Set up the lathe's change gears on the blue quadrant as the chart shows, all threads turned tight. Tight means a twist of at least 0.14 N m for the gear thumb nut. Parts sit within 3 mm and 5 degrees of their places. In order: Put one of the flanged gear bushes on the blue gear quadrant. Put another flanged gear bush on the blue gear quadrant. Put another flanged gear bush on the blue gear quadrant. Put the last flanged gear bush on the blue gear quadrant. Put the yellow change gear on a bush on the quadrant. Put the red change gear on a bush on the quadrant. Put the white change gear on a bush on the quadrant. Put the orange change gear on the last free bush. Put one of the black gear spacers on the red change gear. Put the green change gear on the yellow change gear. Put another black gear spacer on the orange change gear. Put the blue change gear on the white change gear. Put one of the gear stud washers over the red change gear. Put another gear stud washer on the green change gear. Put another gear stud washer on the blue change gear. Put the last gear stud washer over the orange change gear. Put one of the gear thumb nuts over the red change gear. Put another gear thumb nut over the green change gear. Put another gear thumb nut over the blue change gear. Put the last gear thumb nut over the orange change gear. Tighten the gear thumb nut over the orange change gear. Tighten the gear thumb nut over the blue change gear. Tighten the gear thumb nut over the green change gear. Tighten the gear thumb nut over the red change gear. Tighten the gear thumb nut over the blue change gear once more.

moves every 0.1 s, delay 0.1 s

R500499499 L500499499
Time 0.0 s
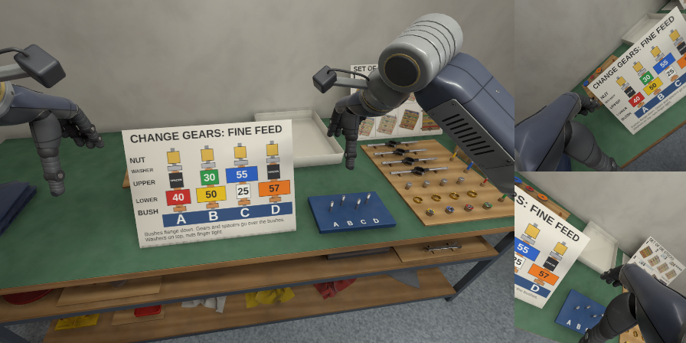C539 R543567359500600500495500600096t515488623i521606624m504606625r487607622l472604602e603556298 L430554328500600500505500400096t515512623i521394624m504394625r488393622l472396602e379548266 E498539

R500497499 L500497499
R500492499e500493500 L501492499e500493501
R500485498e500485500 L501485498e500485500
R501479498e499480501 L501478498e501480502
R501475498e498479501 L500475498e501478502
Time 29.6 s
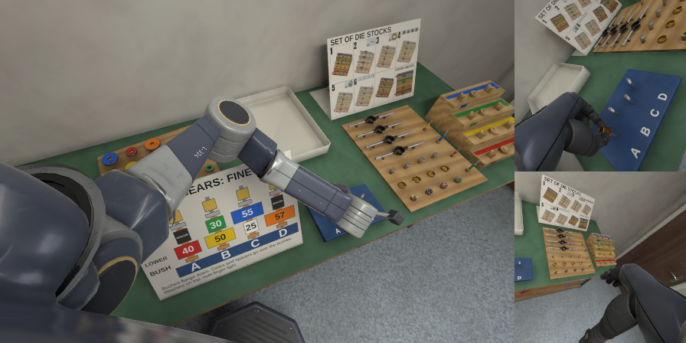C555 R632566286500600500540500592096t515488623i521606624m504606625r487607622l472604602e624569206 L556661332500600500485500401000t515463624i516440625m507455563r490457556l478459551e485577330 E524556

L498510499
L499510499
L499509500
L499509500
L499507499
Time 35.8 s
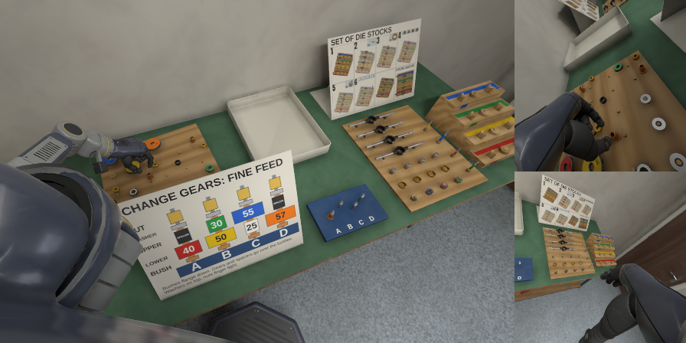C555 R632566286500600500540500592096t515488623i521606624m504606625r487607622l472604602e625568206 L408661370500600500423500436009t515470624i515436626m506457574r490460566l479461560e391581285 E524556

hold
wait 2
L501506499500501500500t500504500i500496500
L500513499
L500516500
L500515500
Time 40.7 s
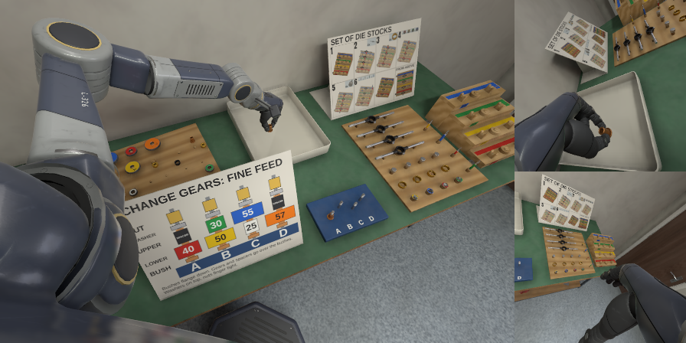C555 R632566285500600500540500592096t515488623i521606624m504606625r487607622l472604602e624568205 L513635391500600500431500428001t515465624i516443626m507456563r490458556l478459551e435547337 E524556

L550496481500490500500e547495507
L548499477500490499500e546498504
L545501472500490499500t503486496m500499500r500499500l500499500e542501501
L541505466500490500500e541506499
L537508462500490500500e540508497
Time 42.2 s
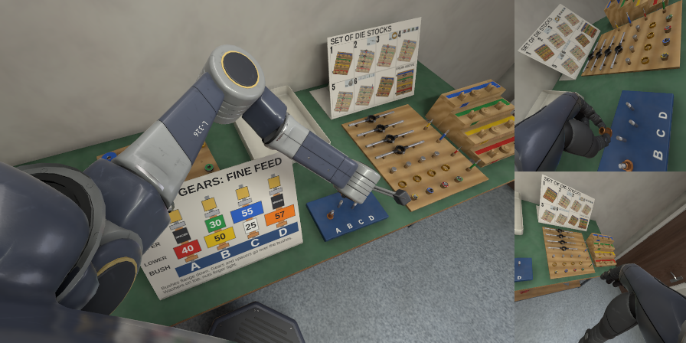C555 R632565286500600500540500592096t515488623i521606624m504606625r487607622l472604602e624568206 L563651341500600500460500408001t516465624i516443626m507455563r490457556l478458551e488557334 E524556

hold
hold
hold
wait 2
L497499500
hold
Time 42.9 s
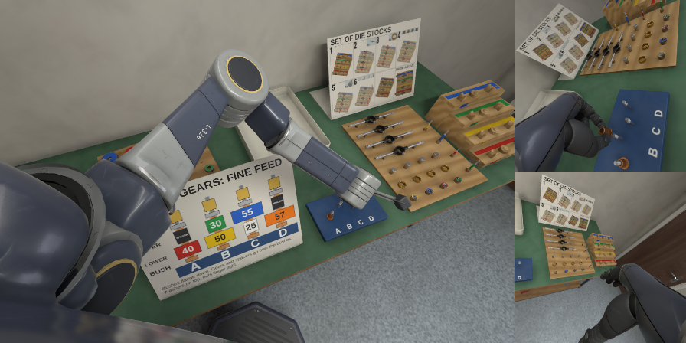C555 R632566286500600500540500592096t515488623i521606624m504606625r487607622l472604602e624568205 L564652340500600500460500408001t516465624i516443626m507455563r490457556l478458551e489558333 E524556

hold
hold
L499506499
L499512499
L499513499
L499510500
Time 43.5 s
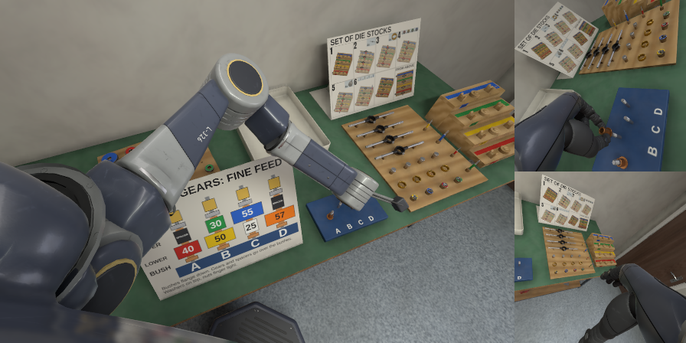C555 R632566286500600500540500592096t515488623i521606624m504606625r487607622l472604602e624568205 L563655340500600500460500408001t516465624i516443626m507455563r490457556l478458551e489560333 E524556

L498508499
L498506500
L499506500e505503497
L499508499
L499510499
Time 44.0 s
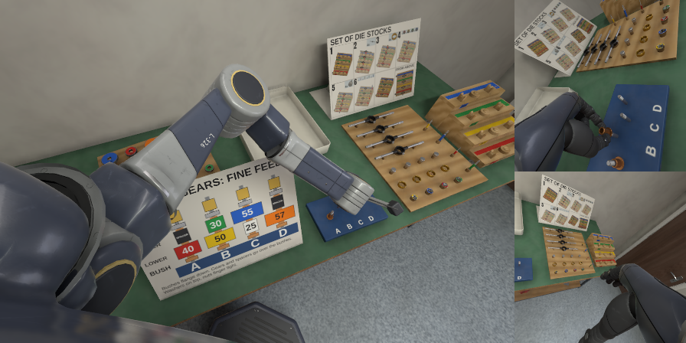C555 R632566286500600500540500592096t515488623i521606624m504606625r487607622l472604602e624568205 L563660340500600500460500408001t516465624i516443626m507455563r490457556l478458551e490563332 E524556

L498510499e499515498
L498509499e498516498
L498509499e498514498
L499510499
L499509499
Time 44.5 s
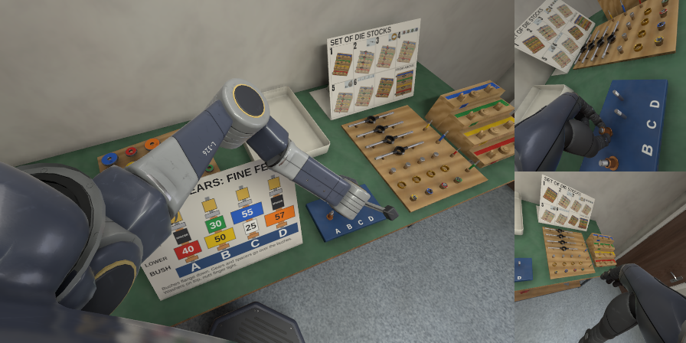C555 R632566286500600500540500592096t515488623i521606624m504606625r487607622l472604602e624569205 L563666340500600500460500408001t516465624i516442626m507455563r490457556l478458551e490569331 E524556

L499507499t501486495
L498504499
hold
hold
Lt500493498i501508498
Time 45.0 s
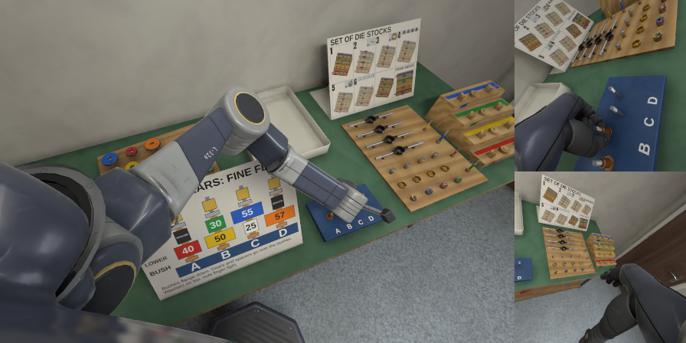C555 R632566286500600500540500592096t515488623i521606624m504606625r487607622l472604602e624568205 L563669340500600500460500408002t516465624i516441626m507455563r490457556l478458551e490572330 E524556

Lt500501500i500501500
Lt500502500i500499500
L499500500t500503500i500498499
Lt500503500i500497499
Lt500504500i499495500m500500502r500501502l500501501
Lt500502500m500499504r500501504l501502505
Li500498500m500500505r500501503l500501503
L498496500m500502507r500501506l501502503
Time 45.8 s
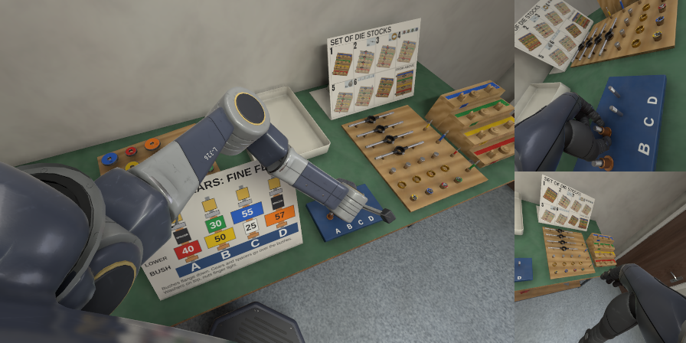C555 R632566286500600500540500592096t515488623i521606624m504606625r487607622l472604602e624568205 L563669340500600500460500408010t516470624i515436626m507455565r490458558l478459553e490572330 E524556

L498490500m499502506l501502503
L499480500i500501500r500501505
L500470500m500500502r500500502e498481506
L499465509m500500502r500500502l500500501e494476508
L500463523r500500501e489476509
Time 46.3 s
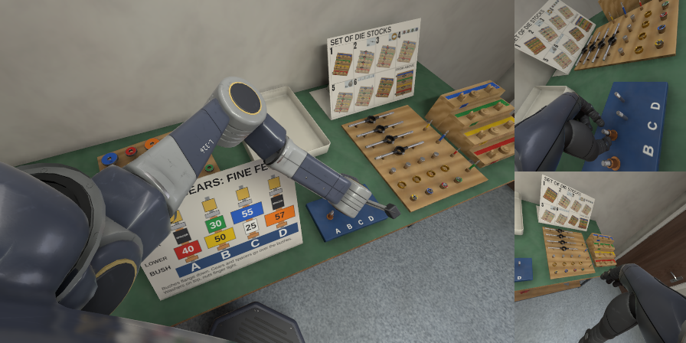C555 R632566286500600500540500592096t515488623i521606624m504606625r487607622l472604602e624568205 L564661340500600500460500408009t516470624i516436626m506457573r490460565l479462558e489567332 E524556

L498465534500502500500t499500500l500499501e486478509
L493468540500503500500l500499501e480481510
L485472541500505500500e476481510
L478474538500508500500
L470476534500510499500
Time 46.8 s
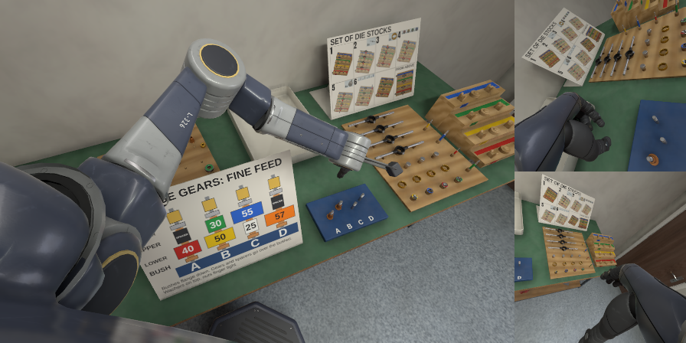C555 R632567286500600500540500592096t515488623i521606624m504606625r487607622l472604602e624569205 L561644358500600500456500410009t515470624i516436626m506457574r490460566l478461559e479555337 E524556

Re501501501 L463481529500511499500e457485508
L458483524500513500500e455482504
L454487518500514500500e454483501
L452490513500514500500
L451493508500515500500
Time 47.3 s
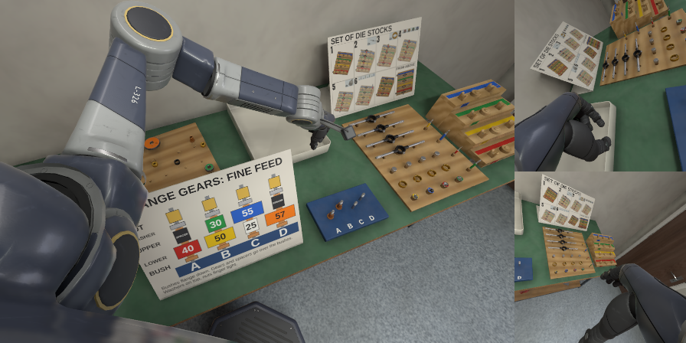C555 R632566285500600500540500592096t515488623i521606624m504606625r487607622l472604602e624568205 L541633373500600500437500422009t515470624i516436626m506457574r490460566l478461559e455544340 E524556

L450496503499516500500
L449497501500516500500
L450500498500515500500
L450503496500515500500
L450505494500516500500e450528476
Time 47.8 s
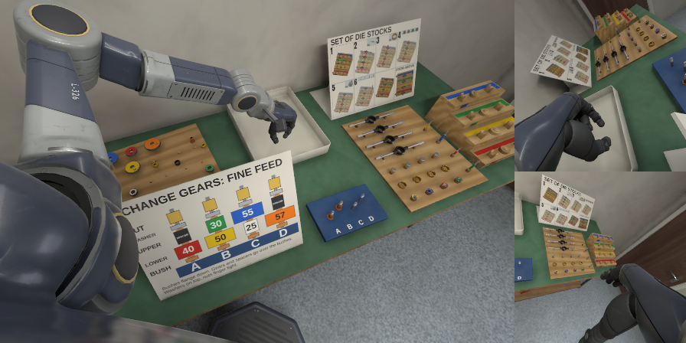C555 R632566285500600500540500592096t515488623i521606624m504606625r487607622l472604602e624568205 L515631376500600500418501443009t515470624i516436626m506457574r490460566l478461559e429543335 E524556

L451506492500516500500e455531473
L452508490500516501500e461532471
L452510489500516501500e469528472
L452513488500516500500e475527472
L453516487500515500500e480524474
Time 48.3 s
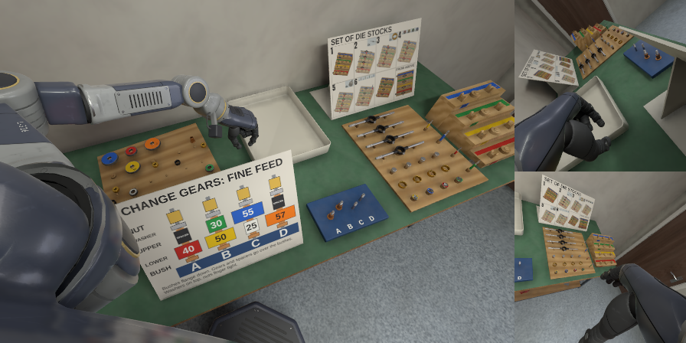C555 R632566286500600500540500592096t515488623i521606624m504606625r487607622l472604602e624568205 L488635371500600501405500469009t515470624i516436626m506457574r490460566l478461559e405559320 E524556

L455519486500515501500
L456521486500515501500
L458524486500514500500
L460528486499513500500e496517486
L466529487499512501500e499513491
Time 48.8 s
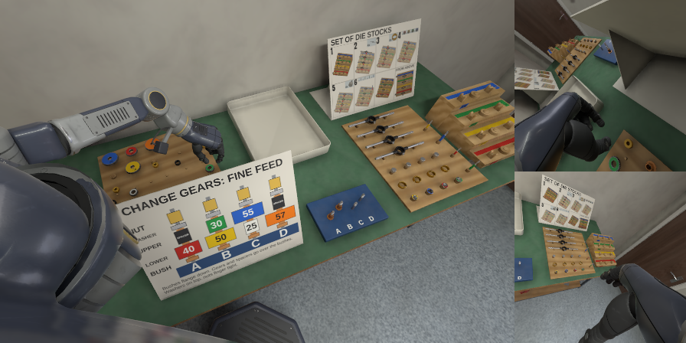C555 R632566286500600500540500592096t515488623i521606624m504606625r487607622l472604602e624568205 L464646364501600501400501496009t515470624i516436626m506457574r490460566l478461559e397571306 E524556

L474528489500510501500e502513495
L483524492500507501500e504512499
L489518495500504500500e503508499
L494510497500502500500e502505500
L498504498
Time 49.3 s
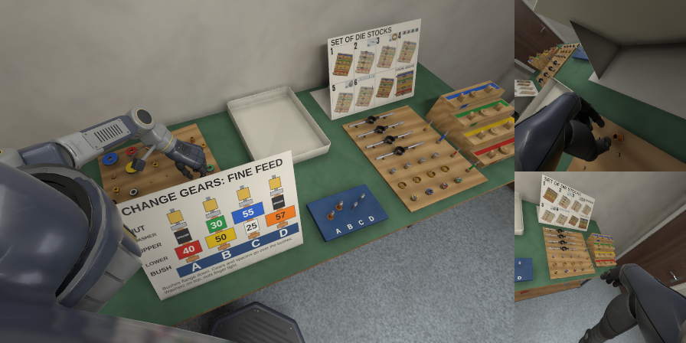C555 R632566286500600500540500592096t515488623i521606624m504606625r487607622l472604602e624568205 L451660359501600500401501511009t515470624i516436626m506457574r490460566l478461559e397578302 E524556

hold
L500499499
hold
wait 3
L501499499
hold
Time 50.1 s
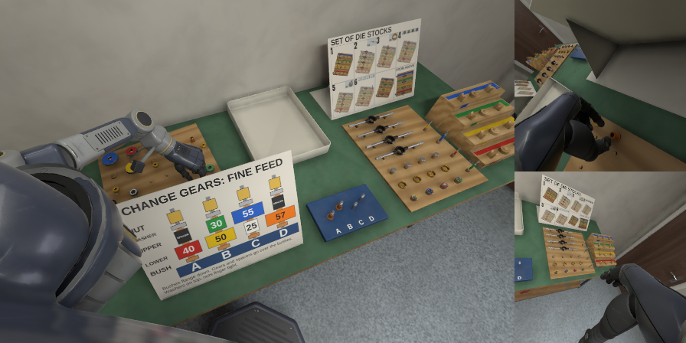C555 R632566286500600500540500592096t515488623i521606624m504606625r487607622l472604602e624568205 L451661359500600500401500512009t515470624i516436626m506457574r490460566l478461559e397579302 E524556

L500500499
hold
L499501499t500504500i499496500
L499506499
L500512499500499500500
L500515500501498500500i500499500
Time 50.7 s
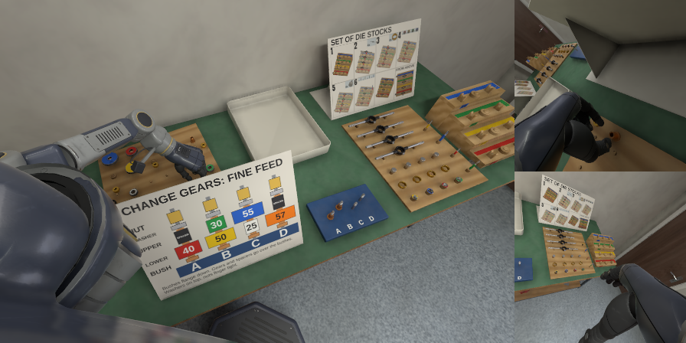C555 R632566286500600500540500592096t515488623i521606624m504606625r487607622l472604602e624568205 L451662359500600500401500512013t515473624i515434626m506457574r490460566l478461559e398579302 E524556

L500515500501498500500
L499513499
L499511499
L500508499
L500505499
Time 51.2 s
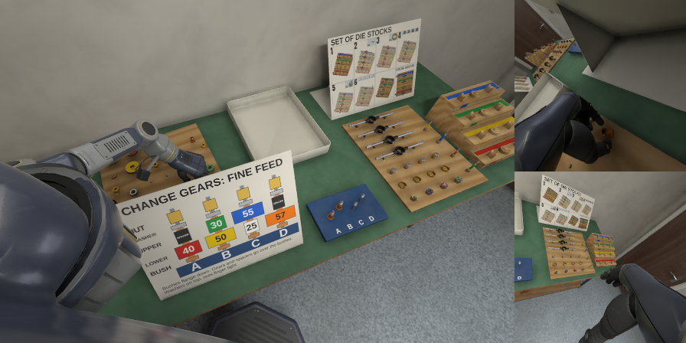C555 R632566286500600500540500592096t515488623i521606624m504606625r487607622l472604602e624568205 L451670359500600500400500510014t515474624i515433626m506457574r490460566l478461559e400584302 E524556

hold
hold
hold
Lt500495500i500506500
hold
Lt500495500i500506500
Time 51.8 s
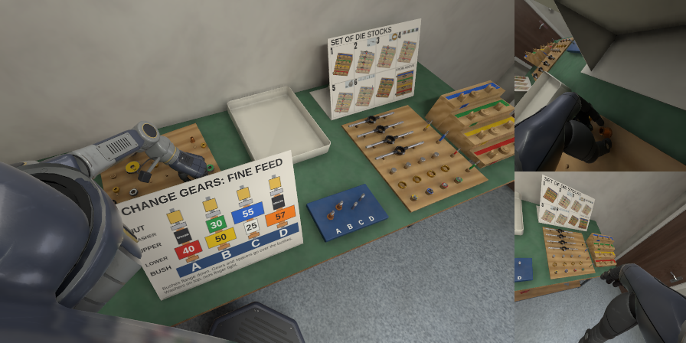C555 R632566286500600500540500592096t515488623i521606624m504606625r487607622l472604602e624568205 L451671359500600501400500510010t515471624i515436626m506457574r490460566l478461559e401585302 E524556

Lt500496500i500506500
Lt500496500i501506500
Lt500496500i501507500
Lt501498500i501504499
Lt501493498i501509497m500500499r500500498l501500499
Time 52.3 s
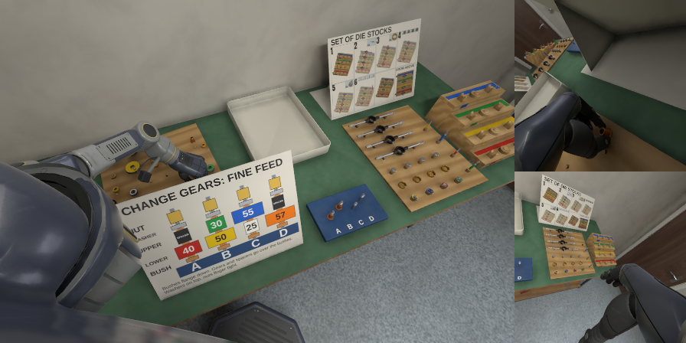C555 R632566286500600500540500592096t515488623i521606624m504606625r487607622l472604602e624568205 L451671359500600501400500510003t515467625i516442627m506457574r490460566l478461559e401585302 E524556

Lt501487495i502513494m500500497r500500497l501500497
Lt501485494i502514494r500500497
L500496499t502484495i503515495m500500497r500500497l501500497e499495503
L500490499m500500497r500500497
L502481500500499500500m500500497r500500497l500500498
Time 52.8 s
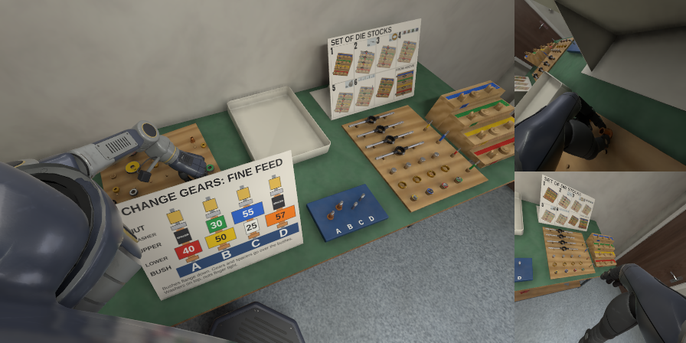C555 R632566286500600500540500592096t515488623i521606624m504606625r487607622l472604602e624568205 L451670359500600500400500510001t515466624i517444626m506457571r490460562l479461556e400584302 E524556

L505472501i502516494m500500497r500500497l500500498
L513466506500497500500e495481506
L526465512500494500500m500500497r500499497l500499498e500480514
L537468515500492500500e506483520
L542471516500492500500m500500497
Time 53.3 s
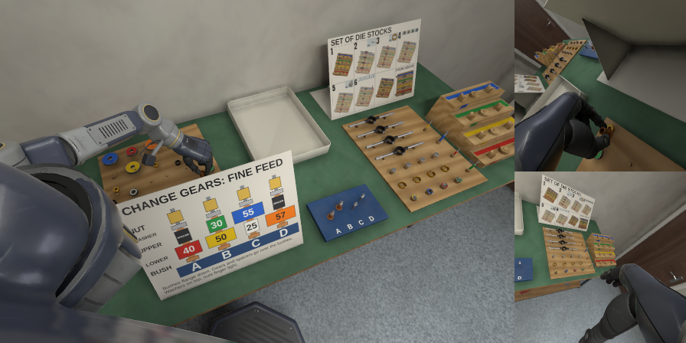C555 R632566286500600500540500592096t515488623i521606624m504606625r487607622l472604602e625568205 L459655364500600500400500503001t515466624i518444626m506457566r490460558l479460553e398576305 E524556

L544473515500491500500m500499498r500499499l500499499
L544475513500490500500
L545476512500490500500e517483524
L546478511501490499500t503486495m500499499r499499499l500499499e520479526
L548480509501489499500
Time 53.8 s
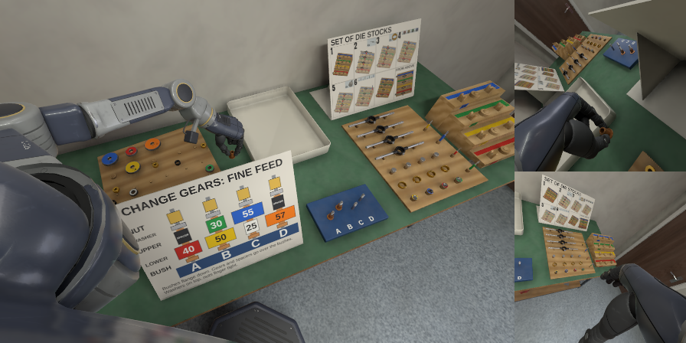C555 R632566286500600500540500592096t515488623i521606624m504606625r487607622l472604602e624568205 L484641371499600500401499485001t515466624i518444626m506456564r490459557l478459551e405568317 E524556

L549482507500489500500
L550484505500489500500e531477525
L550486503501488499500e535474524
L550488500501487499500e541473523
L551491497500487500500e548472521
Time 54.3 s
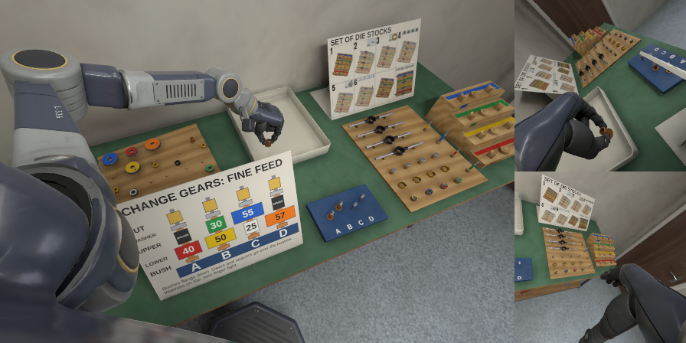C555 R632567286500600500540500592096t515488623i521606624m504606625r487607622l472604602e624569205 L511633375500600500406500465002t515466624i518444626m506455563r490458556l478458551e420555331 E524556

L551494494500487500500e555471518
L551497491500486499500t504486496r500499500e557471512
L550500487501486499500e559480508
L548505482500486500500e551499505
L545509479500486500500e547512503
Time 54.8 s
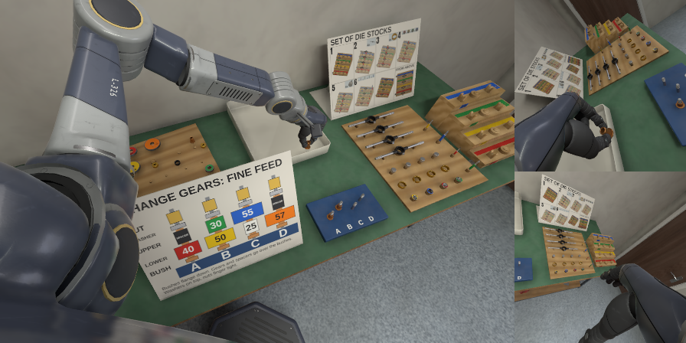C555 R632566285500600500540500592096t515488623i521606624m504606625r487607622l472604602e624568205 L539631370500600500418500443002t517466624i518444626m506455563r490457556l478458551e449540339 E524556

L542513476500486499500e545516500
L539516472501486499500e545519497
L536519469501486500500e546520493
L533521466500487499500e545521490
L530524464500487499500
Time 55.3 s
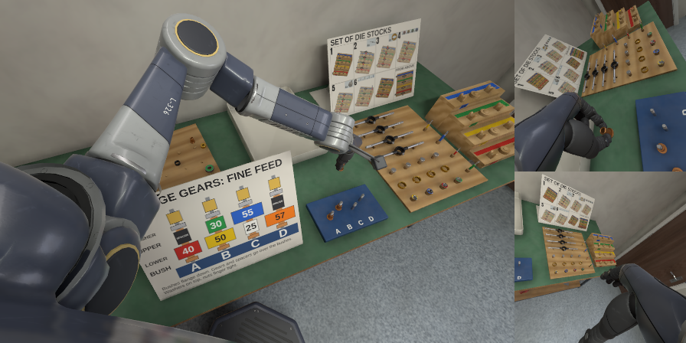C555 R632566285500600500540500592096t515488623i521606624m504606625r487607622l472604602e624568205 L562640356500600500435500424002t517466624i518444626m506455563r490457556l478458551e474547339 E524556

L524522466500488500500
L517521470500490500500
L512516478501492500500
L507511484501494500500e520508488
L504506490e513505492
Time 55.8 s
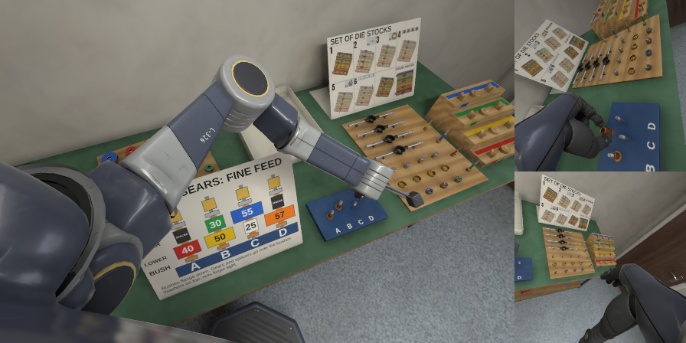C555 R632566286500600500540500592096t515488623i521606624m504606625r487607622l472604602e624568205 L573651341500600500450500413002t517466624i518444626m506455563r490457556l478458551e492559332 E524556

L501502495500499499500e504503497
hold
hold
L498500500
L498503500
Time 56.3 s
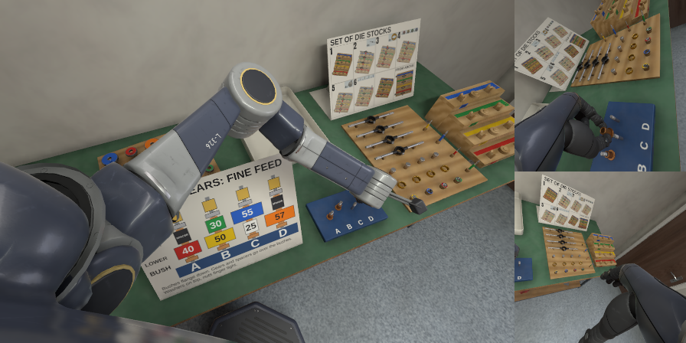C555 R632567286500600500540500592096t515488623i521606624m504606625r487607622l472604602e624568205 L574653339500600501452501412002t517466624i518444626m506455563r490457556l478458551e495561330 E524556

L498508501
L498512501
L499511500500500500500
L499509500
L498506500
